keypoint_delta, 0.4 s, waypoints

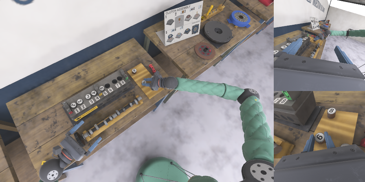R 135 937 484, -76 58 30, 37 0 93, 34. L -166 708 91, 63 7 77, 78 -3 -63, 110. Base. Camera 983, 7 91 40, 100 -8 0

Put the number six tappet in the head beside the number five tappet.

R470401496502499498492499485 L500500500 B500500500
